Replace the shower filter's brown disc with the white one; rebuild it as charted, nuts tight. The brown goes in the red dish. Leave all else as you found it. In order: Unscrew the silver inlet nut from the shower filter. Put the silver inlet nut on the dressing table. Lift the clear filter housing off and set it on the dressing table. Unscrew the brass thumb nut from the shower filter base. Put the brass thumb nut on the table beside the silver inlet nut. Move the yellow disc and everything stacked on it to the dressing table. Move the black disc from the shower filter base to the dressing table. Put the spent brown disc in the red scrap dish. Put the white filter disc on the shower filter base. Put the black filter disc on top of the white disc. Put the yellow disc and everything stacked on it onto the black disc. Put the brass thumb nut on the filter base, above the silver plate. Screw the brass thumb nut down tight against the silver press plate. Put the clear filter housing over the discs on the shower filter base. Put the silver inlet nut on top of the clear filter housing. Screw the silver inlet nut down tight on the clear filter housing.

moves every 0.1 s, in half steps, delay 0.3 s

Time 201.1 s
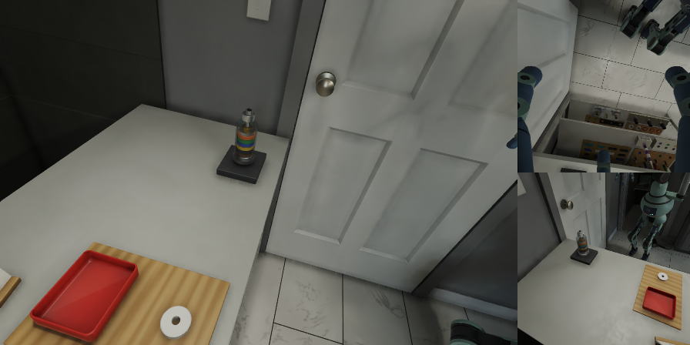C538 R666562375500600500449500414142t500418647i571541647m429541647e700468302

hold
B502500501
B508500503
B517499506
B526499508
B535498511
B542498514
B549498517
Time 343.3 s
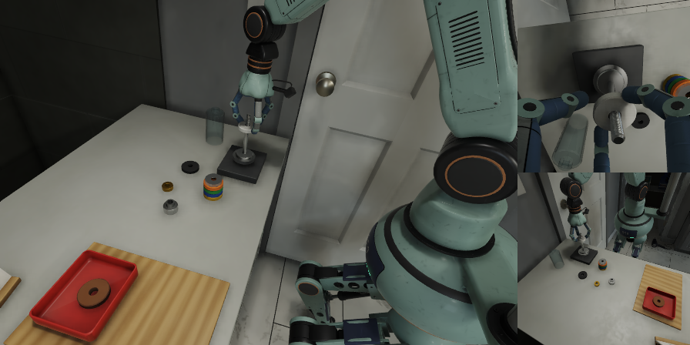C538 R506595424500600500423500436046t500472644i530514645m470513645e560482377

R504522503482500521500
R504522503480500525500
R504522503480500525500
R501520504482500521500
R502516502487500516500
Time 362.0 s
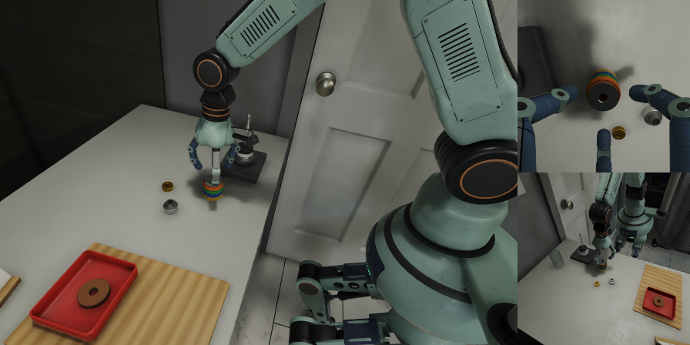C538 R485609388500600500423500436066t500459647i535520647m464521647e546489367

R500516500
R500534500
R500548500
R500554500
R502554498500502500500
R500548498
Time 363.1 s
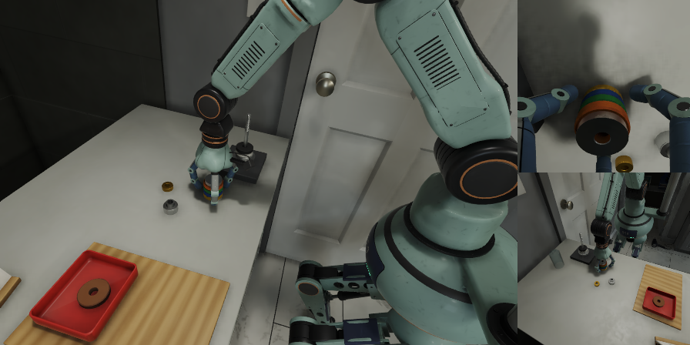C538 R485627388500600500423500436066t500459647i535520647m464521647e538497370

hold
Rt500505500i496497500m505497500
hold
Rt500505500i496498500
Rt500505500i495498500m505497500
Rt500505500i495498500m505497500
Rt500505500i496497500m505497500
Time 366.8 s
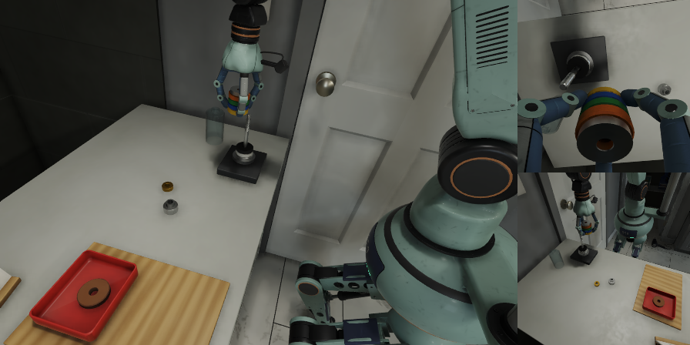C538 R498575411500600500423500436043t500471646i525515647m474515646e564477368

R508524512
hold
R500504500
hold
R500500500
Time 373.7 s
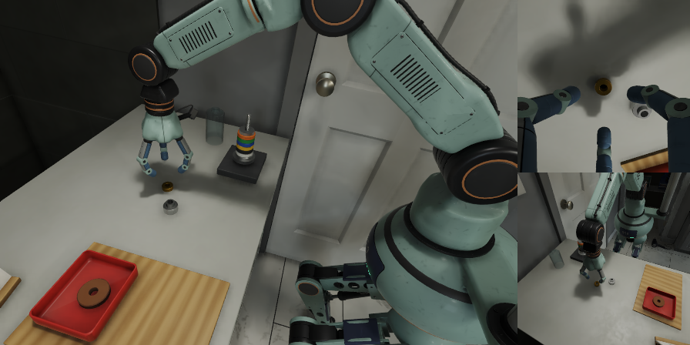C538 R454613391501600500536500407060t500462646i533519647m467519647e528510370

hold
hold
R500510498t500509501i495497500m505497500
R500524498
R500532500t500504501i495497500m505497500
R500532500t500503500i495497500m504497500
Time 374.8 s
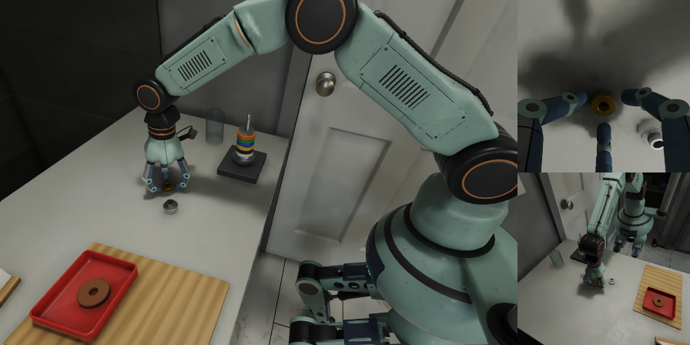C538 R454626390500600500538500408043t500471647i526515647m474515647e524516371

hold
Rt500504500i496498500m504498500
hold
Ri496497500m504498500
Rt500504500i496497500m504497500
Ri496498500m504497500
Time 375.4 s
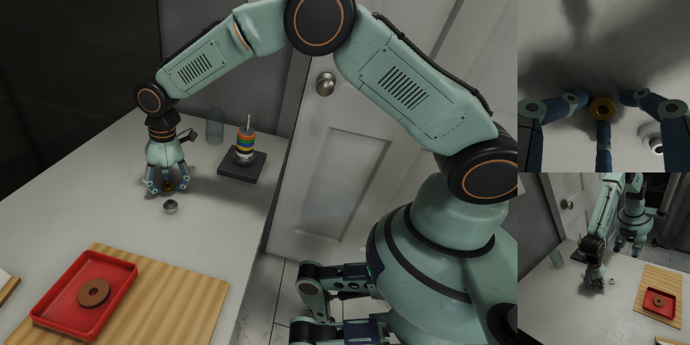C538 R455627390500600500538500408040t500472646i525514647m476514647e524517371

Rt500504500i496498500m504497500
Rt500504500i496498500m504498500
Ri496498500m504498500
Rt500499500i496497500m501500500
Rt500502499i496497498m505497498
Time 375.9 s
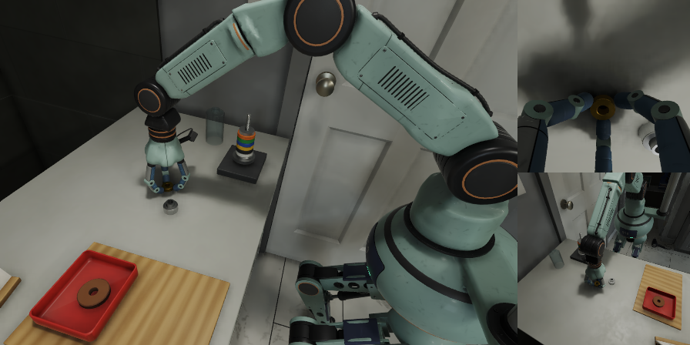C538 R454627390500600500538500408027t500478646i519511646m482510647e524517371

Rt500507497i492495495m509495495
Rt500511496i488494494m513493493
Rt500510496i489494494
Rm511493494
hold
hold
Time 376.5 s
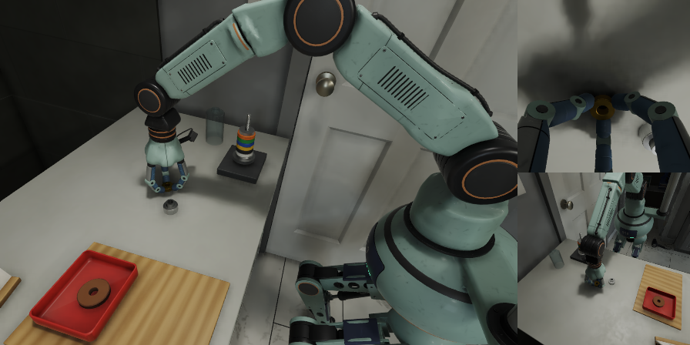C538 R454627390500600500538500408022t500480646i516509646m484509646e524517371

R500484500
R500466500
R500438500500498500500
R502418502500496500500
R507402505500494500500
R515396509500492498500
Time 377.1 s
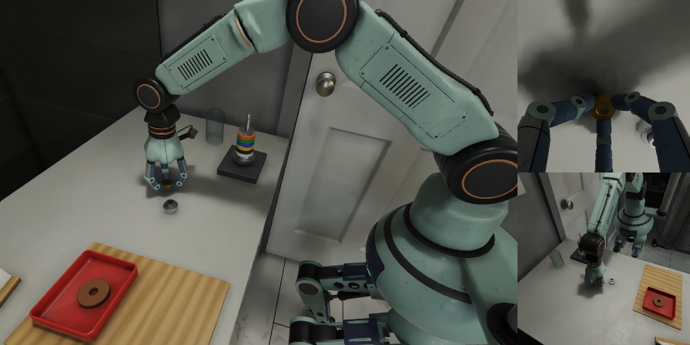C538 R454624390500600500538500408021t500480646i516509646m484509646e525515371

R522396514500490498500
R531402521500490500500m510492494
R544408530500490500500
R553416535500490498500
R564432543500490498500
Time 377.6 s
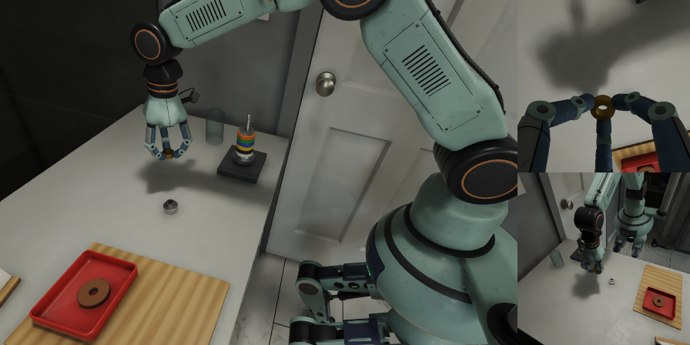C538 R457598392500600500544500410021t500480646i516509646m484509646e534502370

R575444549500490500500
R582460553500490500500
R586474555500490498500
R588488558500490498500
R590496558500490498500
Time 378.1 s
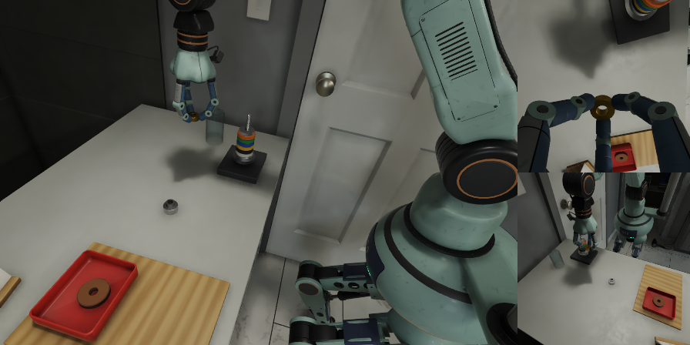C538 R473578402500600500552501415021t500480646i516509646m484509646e549488370

R582508553500492498500
R571520547500494498500
R549528533500496498500
R526528517
R510518504
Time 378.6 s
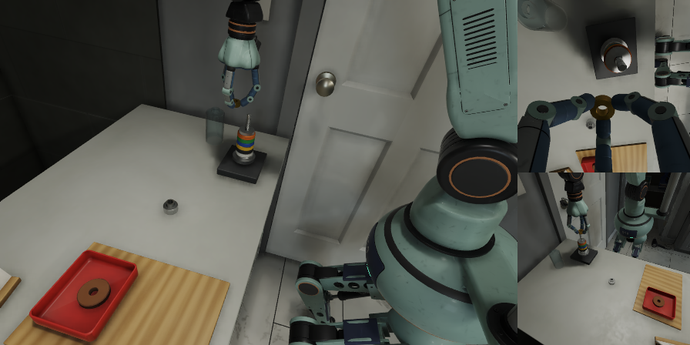C538 R496575417500600500559500420021t500480646i516509646m484509646e562480371

hold
R500500500
hold
hold
R500504498
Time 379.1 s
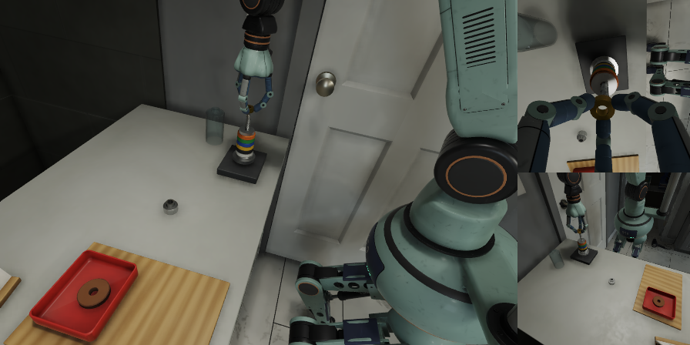C538 R504580422500600500561500421021t500480646i516509646m484509646e563479373

R500508498500500502500
R500510498i491493496m510491495
R500508500
R500510500
R500512500
R500518500
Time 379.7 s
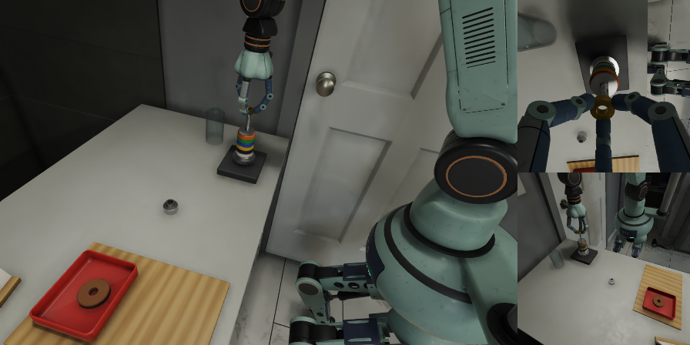C538 R504582422500600500561500421021t500480646i516509646m484509646e563479373

R500526500
R498532500
R498530500
R498524500
R498516500i489494494
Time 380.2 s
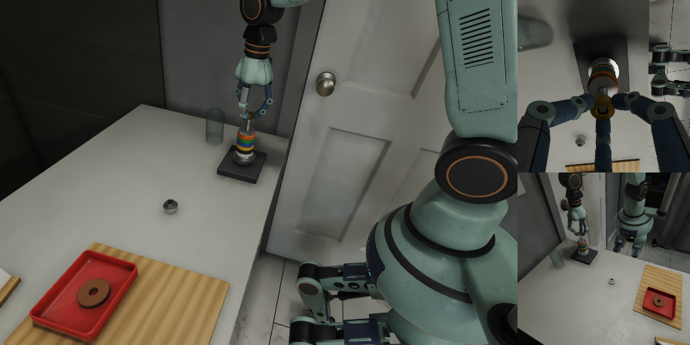C538 R504586422500600500561500421022t500480646i516509646m484508646e562480374

R498510500
R498508500
R498506500
hold
hold
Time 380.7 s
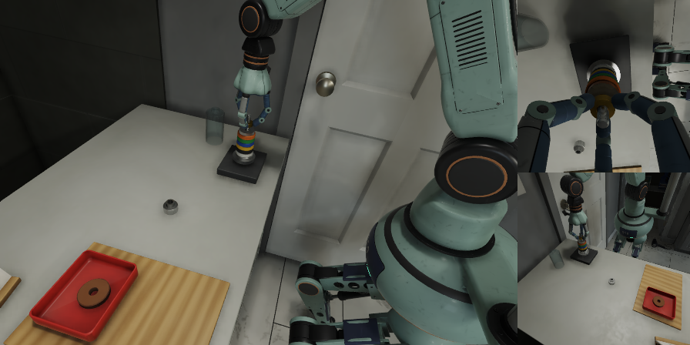C538 R504591422500600500561500421021t500480646i516509646m484508646e560482375

hold
R498502500
R498504500
R498508500
R498508500
R498508500
R496508499
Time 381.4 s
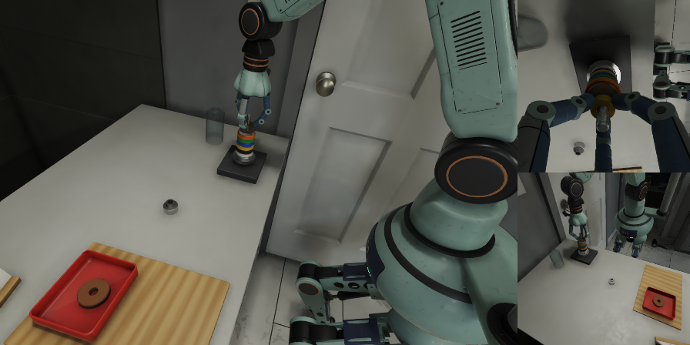C538 R504593422500600500561500421022t500480646i516509646m484509646e560482376

R498500500
hold
hold
hold
hold
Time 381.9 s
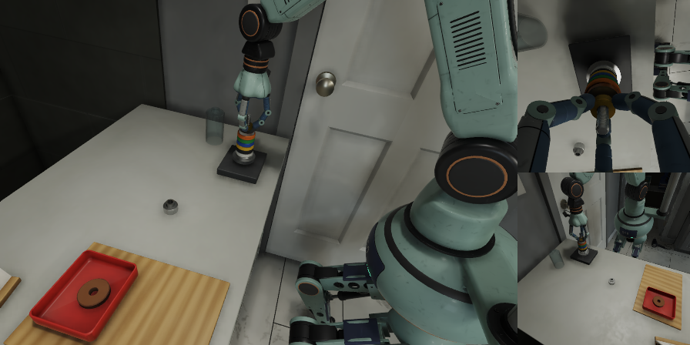C538 R504593422500600500561500421021t500480646i517509646m485509646e559482376

hold
R496500499500524500500
R496500499500550500500i490493495m508491495
R498502500500576500500
R498502500500598500500
R498500500500608500500
R498500500498608500500
R498502500498610500500
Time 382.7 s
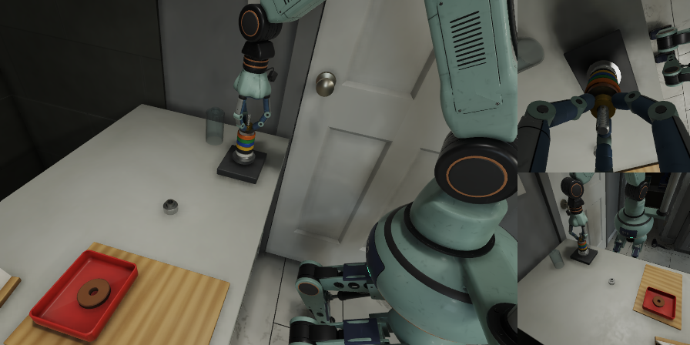C538 R504593422499600500532500405021t500480646i517509646m485509646e559482376

R500502500498608500500
R500502500500608500500
R500502500500608500500
R500502500498608500500i490495495m507490495
R500502500498608500500
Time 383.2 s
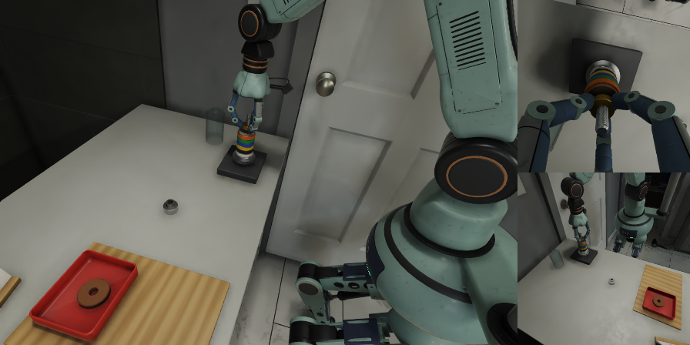C538 R504593422499600500437500423021t500480646i517508646m485509646e559482376

R500502498498608500500
R500502498498608500500
R502502498498608500500
R502502498500610500500t500510495m510491494
R500502498500608500500
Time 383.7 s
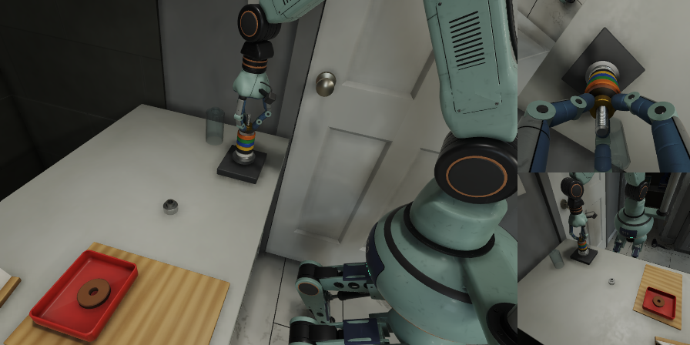C538 R503593422500600500401500512022t500480646i516509646m483508646e559482376

R500502498498610500500i492492496
R500500498498610500500
R500500498500608500500
R501502496500608500500
R501502496500608502500
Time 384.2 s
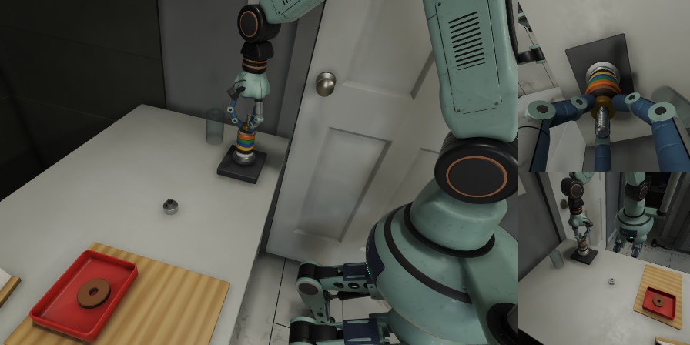C538 R504593422500600500458500591022t500481645i515510646m483509646e559483376

R501502496500608502500
R499502496498608500500
R498502498498608500500
R498502498498608500500t500508497i490492494
R499500496500608500500
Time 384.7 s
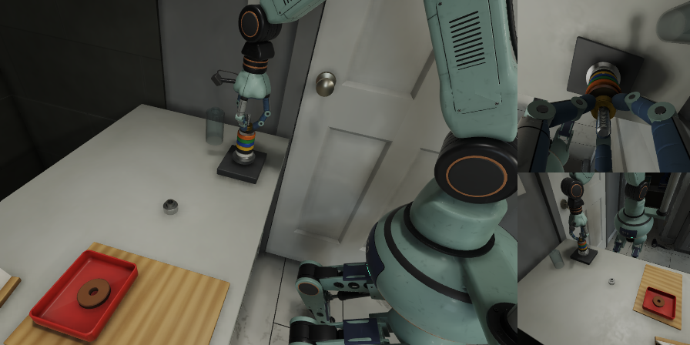C538 R504594422500600501554500584022t500481645i516510647m484509646e559482376

R498502498500608500500
R496502497500606500500
R496502497500600500500
R496502497500564500500
hold
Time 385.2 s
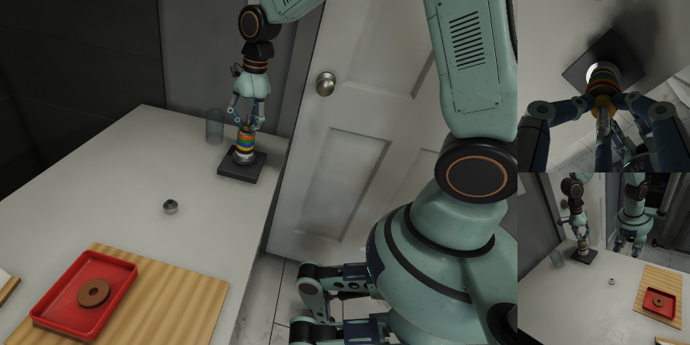C538 R504594422500600500600500499022t500481646i517509646m484509646e559482376

hold
hold
R500500500500500500500
hold
hold
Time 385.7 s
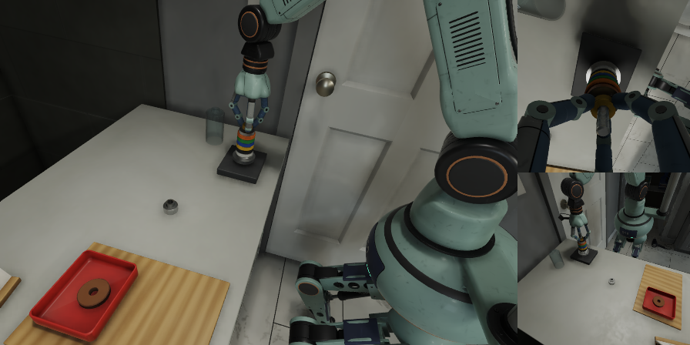C538 R504594422500600500588500452021t500481646i517509646m485509646e559482376

hold
R500500500i489494495m507490496
hold
hold
hold
R498502500500498500500t500507497i493496496m506493496
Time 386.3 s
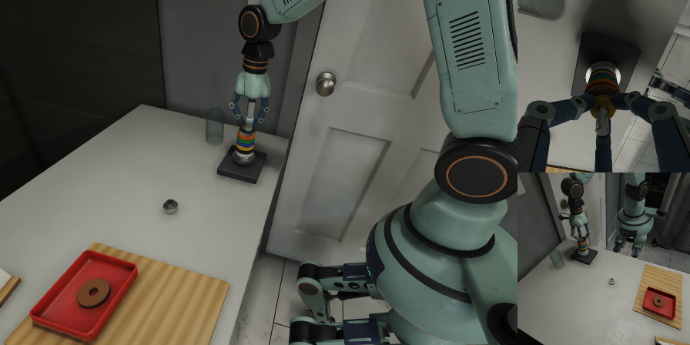C538 R504594422500600500588500452022t500480646i517509646m484508646e559482376

R496502499500494500500t500502499i498499499m502498499
R496502497500486500500t500499500i501500500m499501500
R496502497500474500500t500496500i503501500m497501500
R498502500500452500500m497501500
R498500500500432502500
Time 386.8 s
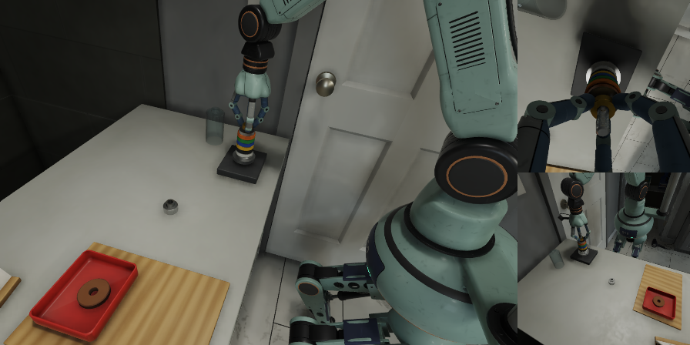C538 R504594422500600500589500455023t500480646i517510646m484509646e559482376

R500500500500416502500t500501500
R500500500500402500500t500501500
R500500500500396500500
R500500500502396500500
R500500500502394500500
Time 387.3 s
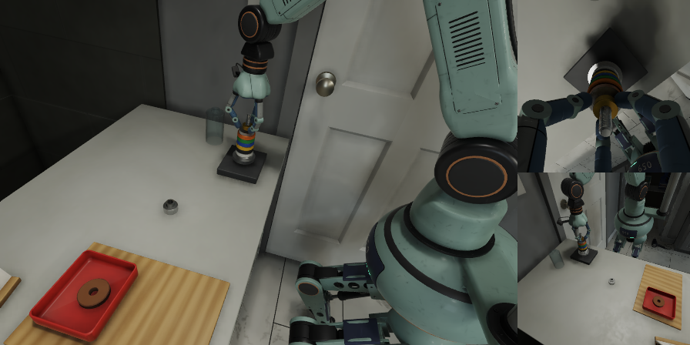C538 R504594421500600500599500512029t500477646i520511646m481510646e559482376

R500500500500396500500t500499500i501501500m498501500
R500500502500396500500m498502500
R500500502500396500500
R500500500500394500500
R500500500500394500500
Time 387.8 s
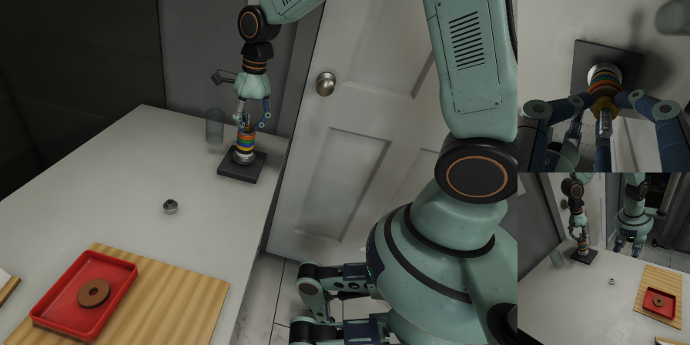C538 R504594421500600500546500589030t500477646i520511646m480511646e559483376

R500500500500394500500t500499501
R500500500500396500500
R500500500500396500500
R500500500502396500500
R500500500502394500500
